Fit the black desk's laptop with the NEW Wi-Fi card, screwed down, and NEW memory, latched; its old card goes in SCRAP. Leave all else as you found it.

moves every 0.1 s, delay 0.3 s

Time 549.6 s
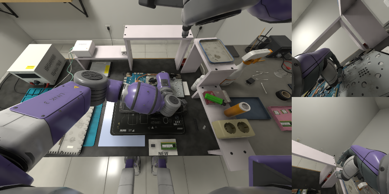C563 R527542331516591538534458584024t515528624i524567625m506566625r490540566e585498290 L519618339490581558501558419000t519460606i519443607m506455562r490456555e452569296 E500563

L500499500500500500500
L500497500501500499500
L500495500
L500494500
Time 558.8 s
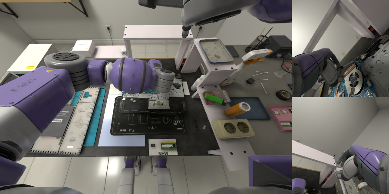C563 R527542331516591538534458584024t515528624i524567625m506566625r490540566e585498290 L505609345472590533492532405000t518460606i519443607m506455562r490456555e441557302 E500563

hold
hold
hold
hold
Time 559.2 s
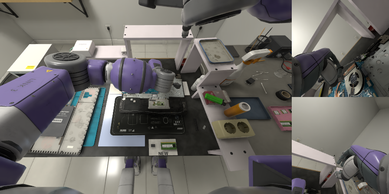C563 R527542331516591538534458584024t515528624i524567625m506566625r490540566e585498290 L505609345472590533492532405000t518460606i519443607m506455562r490456555e441557302 E500563

hold
hold
hold
hold
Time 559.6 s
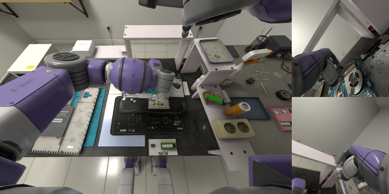C563 R527542331516591538534458584024t515528624i524567625m506566625r490540566e585498290 L505609345472590533492532405000t518460606i518443608m506455562r490456555e441557302 E500563

hold
hold
hold
hold
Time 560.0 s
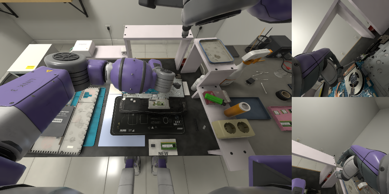C563 R527542331516591538534458584024t515528624i524567625m506566625r490540566e585498290 L505609345472590533492532405000t518460606i518443608m506455562r490456555e441557302 E500563

hold
hold
hold
hold
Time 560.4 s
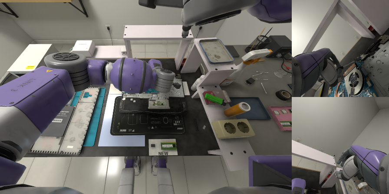C563 R527542331516591538534458584024t515528624i524567625m506566625r490540566e585498290 L505609345472590533492532405000t518460606i518443608m506455562r490456555e441557302 E500563

hold
hold
hold
hold
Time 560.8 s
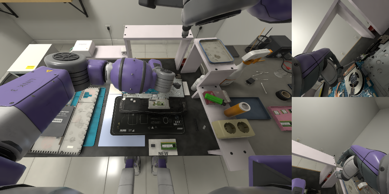C563 R527542331516591538534458584024t515528624i524567625m506566625r490540566e585498290 L505609345472590533492532405000t518460606i518443608m506455562r490456555e441557302 E500563

hold
hold
hold
L500501500
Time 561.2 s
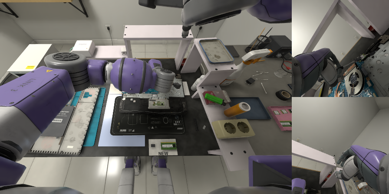C563 R527542331516591538534458584024t515528624i524567625m506566625r490540566e585498290 L505609345472590533492532405000t518460606i518443608m506455562r490456555e441557302 E500563

L500503499
L500503499
L500502500
L500502500
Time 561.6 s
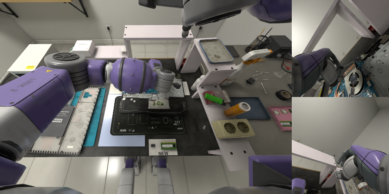C563 R527542331516591538534458584024t515528624i524567625m506566625r490540566e585498290 L504610345472590533492532405000t518460606i518443608m506455562r490456555e441557302 E500563

hold
hold
hold
L499498500
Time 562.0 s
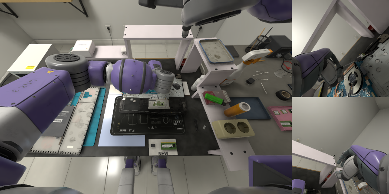C563 R527542331516591538534458584024t515528624i524567625m506566625r490540566e585498290 L505611345472590533492532405000t518460606i518443608m506455562r490456555e441558302 E500563

L499497500
L500495500
L500495500
L500497500
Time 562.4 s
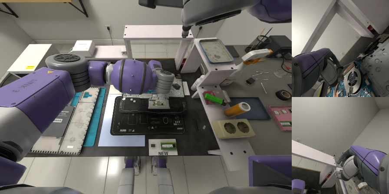C563 R527542331516591538534458584024t515528624i524567625m506566625r490540566e585498290 L504611345473590533491532405000t518460606i518443608m506455562r490456555e441558302 E500563

L500499500
hold
hold
hold
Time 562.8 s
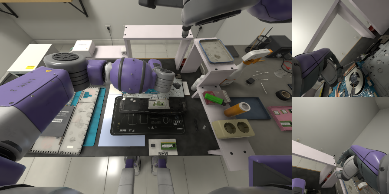C563 R527542331516591538534458584024t515528624i524567625m506566625r490540566e585498290 L504609345472590533492532405000t518460606i518443608m506455562r490456555e441557302 E500563

hold
hold
hold
hold
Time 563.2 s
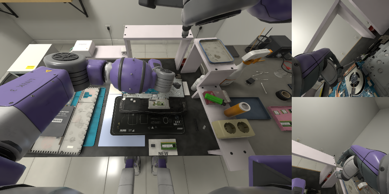C563 R527542331516591538534458584024t515528624i524567625m506566625r490540566e585498290 L504609345472590533492532405000t518460606i518443608m506455562r490456555e441557302 E500563

hold
hold
hold
hold
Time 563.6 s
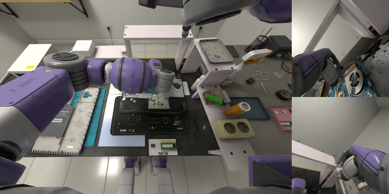C563 R527542331516591538534458584024t515528624i524567625m506566625r490540566e585498290 L504609345472590533492532405000t518460606i518443608m506455562r490456555e441557302 E500563

hold
hold
L500497500
L500495501
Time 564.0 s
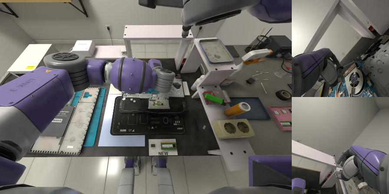C563 R527542331516591538534458584024t515528624i524567625m506566625r490540566e585498290 L504609345472590533492532405000t518460606i518443608m506455562r490456555e441557302 E500563

L500494503499501499500
L499495507499503497500
L498500515498506492500e482494500
L498506522496509488500e476495498
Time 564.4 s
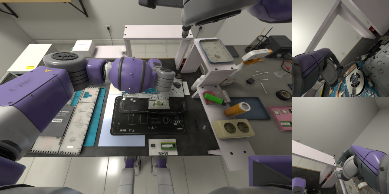C563 R527542331516591538534458584024t515528624i524567625m506566625r490540566e585498290 L504608345473590533492532405000t518460606i518443608m506455562r490456555e441557302 E500563

L497509525496511487500e474498495
L497511527496512486500e475500494
L497512526495511486500e479500495
L497513527495512486500e483500495
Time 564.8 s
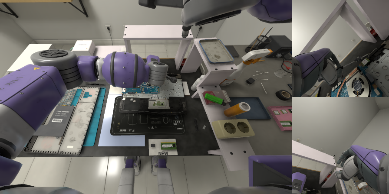C563 R527542331516591538534458584024t515528624i524567625m506566625r490540566e585498290 L504608351485594531487529405000t518460606i518443608m506455562r490456555e434555302 E500563

L497513525494513488500
L495516523493514490500
L496516520494512492500
L496515517495510493500
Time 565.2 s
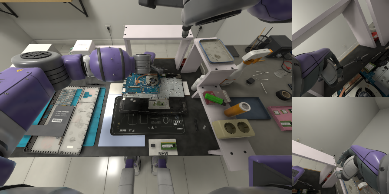C563 R527542331516591538534458584024t515528624i524567625m506566625r490540566e585498290 L504613362509597524476526406000t518460606i518443608m506455562r490456555e426555300 E500563

L498514510497506495500
L499512505499502497500
L500511501500501498500
L499510500
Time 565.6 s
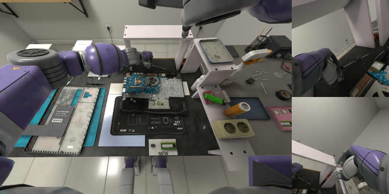C563 R527543331516591538534458584024t515528624i524567625m506566625r490540566e585498290 L503620371524596512462521410000t517460606i518443608m506455562r490456555e426553301 E500563

L499508499
L501505500
L501503500
L500502500499500499500
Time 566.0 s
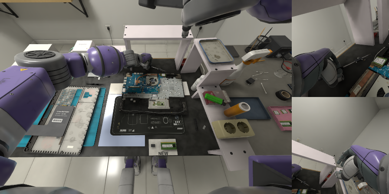C563 R527543331516591538534458584024t515528624i524567625m506566625r490540566e585498290 L503625372527596510460521411000t517460606i518443608m506455562r490456555e428555301 E500563

hold
hold
hold
hold
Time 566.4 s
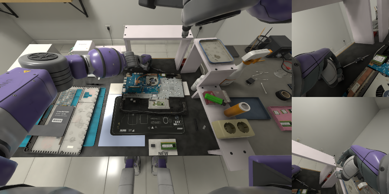C563 R527543331516591538534458584024t515528624i524567625m506566625r490540566e585498290 L503627372528595510460521411000t517460606i518443608m506455562r490456555e428556301 E500563

hold
hold
hold
hold
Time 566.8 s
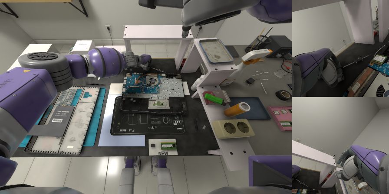C563 R527543331516591538534458584024t515528624i524567625m506566625r490540566e585498290 L503627372528595510461521410000t517460606i518443608m506455562r490456555e428556301 E500563

hold
hold
hold
hold
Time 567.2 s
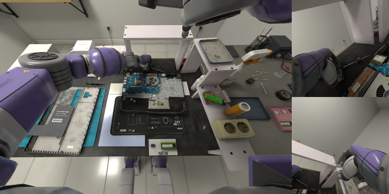C563 R527543331516591538534458584024t515528624i524567625m506566625r490540566e585498290 L503627372528595510461521410000t517460606i518443608m506455562r490456555e428556301 E500563

hold
hold
hold
hold
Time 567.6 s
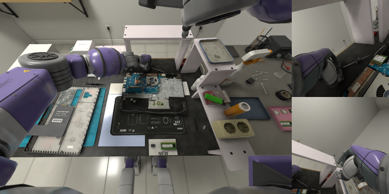C563 R527543331516591538534458584024t515528624i524567625m506566625r490540566e585498290 L503627372528595510461521410000t517460606i518443608m506455562r490456555e428556301 E500563

hold
L500501500t502481487i505522483
Lt501493496i502509495
L500501500t500501500i500499500
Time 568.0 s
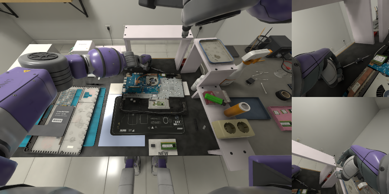C563 R527543331516591538534458584024t515528624i524567625m506566625r490540566e585498290 L503627372528595510461521410000t517460606i518443608m506455562r490456555e428556301 E500563

Lt500501500
L500501500t500502500i499498500
L500500500t500502500i499498500
L500499500t500507502i499495500m500501502r500501502
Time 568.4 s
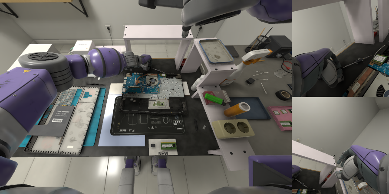C563 R527543331516591538534458584024t515528624i524567625m506566625r490540566e585498290 L503627372528595510461521410000t517461606i519442608m506455562r490456555e428556301 E500563

L500498500t500512501i499490499m500502506r500501505
L500496500i499493500m500502507r500501505
L500495500m500501507r500501505
L500492500t500502499m500500506r500501505
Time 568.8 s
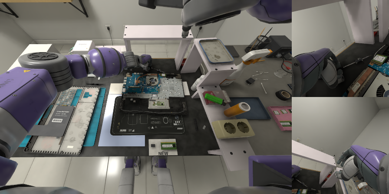C563 R527543331516591538534458584024t515528624i524567625m506566625r490540566e585498290 L503627372528595510461521410002t517464606i518439608m506455563r490457556e428556301 E500563

L500491500r500501504e498492503
L500494500i500501500r500501503
L500498500m500500501r500501502
hold
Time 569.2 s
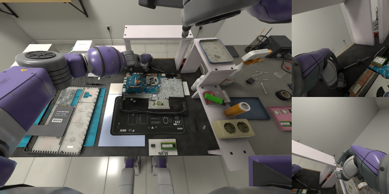C563 R527543331516591538534458584024t515528624i524567625m506566625r490540566e585498290 L503625372528595510461521410014t517474607i517432608m506457572r490458563e427554301 E500563

hold
L504498500498499503500t500503500i500497499
L507495501497498506500t499508501i499492500
L511496501495497508500t498513505i498487504
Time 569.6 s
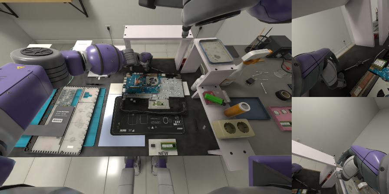C563 R527543331516591538534458584024t515528624i524567625m506566625r490540566e585498290 L503623372528595510461521410014t517474606i517433608m506457574r490460566e427553301 E500563

L513498501494496509500t498514510i498485511
L514498501493496510500
L513498501493496511500
L514498501493496511500t499502503
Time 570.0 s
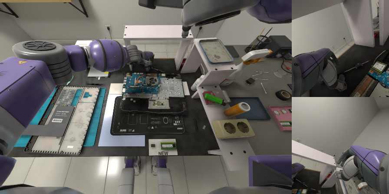C563 R527543331516591538534458584024t515528624i524567625m506566625r490540566e585498290 L506622372521598506462514409026t516482608i516425609m506457574r490460566e432549304 E500563

L513498500493496510500t500501501
L510498501495497508500
L507499501497498505500t501500500
L504500500
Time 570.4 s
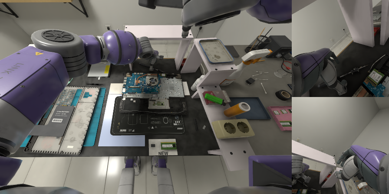C563 R527543331516591538534458584024t515528624i524567625m506566625r490540566e585498290 L511621372505600496467498406041t515491617i515414619m506457574r490460566e445545307 E500563

hold
hold
hold
hold
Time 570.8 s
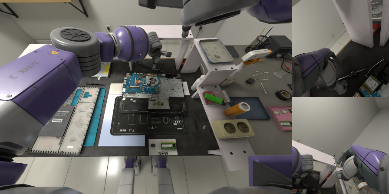C563 R527543331516591538534458584024t515528624i524567625m506566625r490540566e585498290 L514621372498600491470491405041t515492617i515414619m506457574r490460566e454545306 E500563

L500503500
L500506500
L500507500
L500506500
L500505500
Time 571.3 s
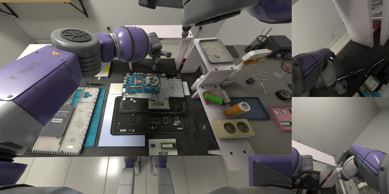C563 R527543331516591538534458584024t515528624i524567625m506566625r490540566e585498290 L514622372498600491470491405041t515492618i515414619m506457574r490460566e454545306 E500563

hold
L500501498
L499501496
L498501495
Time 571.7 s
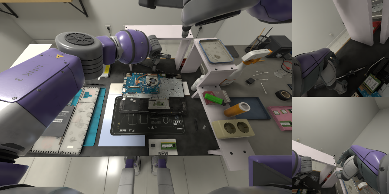C563 R527543331516591538534458584024t515528624i524567625m506566625r490540566e585498290 L514624372498600491470491405041t515492618i515414618m506457574r490460566e455547306 E500563

L498501494
L498501494e496495502
L498501494
L499501495
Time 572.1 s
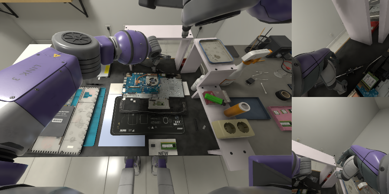C563 R527543331516591538534458584024t515528624i524567625m506566625r490540566e585498290 L514624370498600491470491405041t515492618i515414618m506457574r490460566e454547306 E500563

L499500497
L499498499i501502501
L500497501
L501497501i500501500
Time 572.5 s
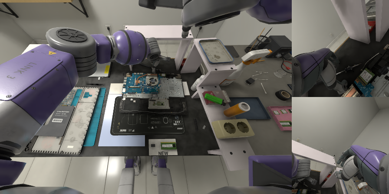C563 R527543331516591538534458584024t515528624i524567625m506566625r490540566e585498290 L513624368498600492470491405042t515492618i515413618m506457574r490460566e451545307 E500563

hold
Li500499499
Li500499500
L500499500t500498497i500502496
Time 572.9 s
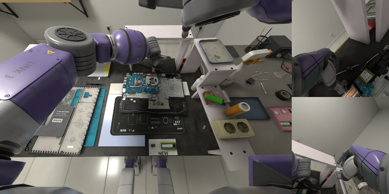C563 R527543331516591538534458584024t515528624i524567625m506566625r490540566e585498290 L513623368498600491470491405041t515492618i515415619m506457574r490460566e451544307 E500563

L500496500t501492489i501508489
L499491500t501489490i501511490
L500485498500499500500t501490493i501511494
L502483495500498501500t501491498i501510499
L508486488501494500500t501490499i501511500
L512493481501490500500i501505500
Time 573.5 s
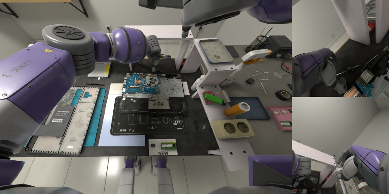C563 R527543331516591538534458584024t515528624i524567625m506566625r490540566e585498290 L513621368498600491470491405029t516484609i516423609m506457574r490460566e450543307 E500563

L516496476502487500500t501494500i501505500
L518498473503485500500t500496500e512497500
L519500472503485500500t500499498i501508497m500500499r500500499e517498500
L518500473503485500500t500503500i500501500m500500501r501500500e519503498
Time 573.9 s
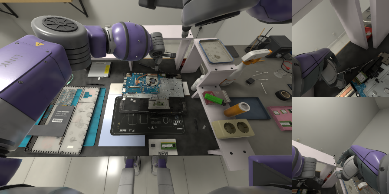C563 R527543331516591538534458584024t515528624i524567625m506566625r490540566e585498290 L516616363498600492479492403012t517473607i517435608m506457574r490460566e449540308 E500563

L518500473503485500500t500499500i500501500r500500501e518512496
L517501475503486500500t501490496i501508496m500500499r500500499e518519494
L512506482502490500500t500499500i499499500m500499500r499500500e513521493
L506509491501495500500t500501501i499497501e508517494
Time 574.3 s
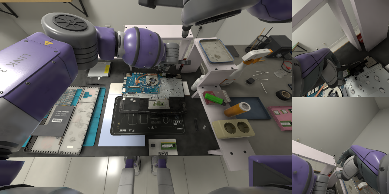C563 R527542331516591538534458584024t515528624i524567625m506566625r490540566e585498290 L524615351500600497501497400006t517470606i518440607m506457573r490460566e456539307 E500563

L503512496r500500501e504515495
L501513499e502514495
L500511500e501512496
L500508500500500500500e500510497
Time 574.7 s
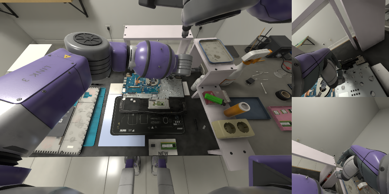C563 R527543331516591538534458584024t515528624i524567625m506566625r490540566e585498290 L529617344500600500516500401004t518467606i518440607m506456574r490460566e461547305 E500563

hold
hold
L500500500
hold
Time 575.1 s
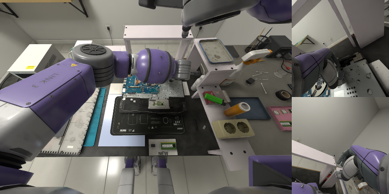C563 R527543331516591538534458584024t515528624i524567625m506566625r490540566e585498290 L529621343500600500517500401006t517468606i518438608m506456574r490460566e462553303 E500563

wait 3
L499502499503504500500e495506498
L499503499505507501500e491511497
L499504500504505501500
L500504500e497510496
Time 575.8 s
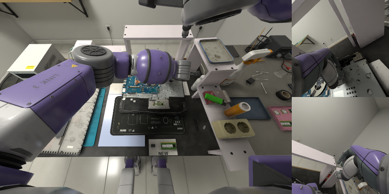C563 R527542331516591538534458584024t515528624i524567625m506566625r490540566e585498290 L529622343500600500517500401006t517468606i518438608m506456574r490460566e462553303 E500563

L500503500e499510495
L500504500e499508496
hold
Li500499501
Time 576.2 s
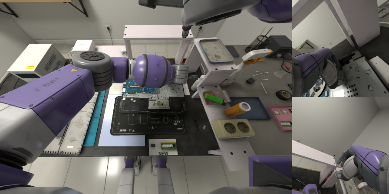C563 R527542331516591538534458584024t515528624i524567625m506566625r490540566e585498290 L529623343499600506510506401006t517468606i518438607m506456574r490460566e459557302 E500563

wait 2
Lt500495500i500504500
Li500505500
hold
Li500505501
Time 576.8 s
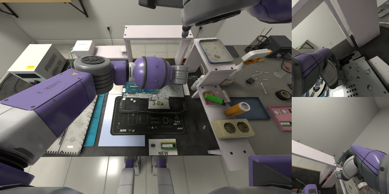C563 R527543331516591538534458584024t515528624i524567625m506566625r490540566e585498290 L529623343500600506510506401005t517468606i518438608m506456574r490460566e459559301 E500563

hold
Lt500499501i500504501
Lt500498501i500504500
hold
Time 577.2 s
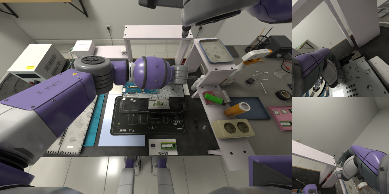C563 R527543331516591538534458584024t515528624i524567625m506566625r490540566e585498290 L529623343500600506510506401000t517463605i519444607m506456574r490460566e459559301 E500563

Lt500501500i500500501
Lt501499499i501502499m500500499r500500499
Lt501497498i501504498m500500497r500500497
hold
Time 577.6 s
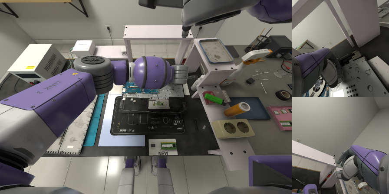C563 R527543331516591538534458584024t515528624i524567625m506566625r490540566e585498290 L529623344500600506510506401000t517462606i519447608m506456574r490460566e459559301 E500563

Lm500500497r500500497
Lm500500497r500500497
Lm500500497
Lm500500497r500500497
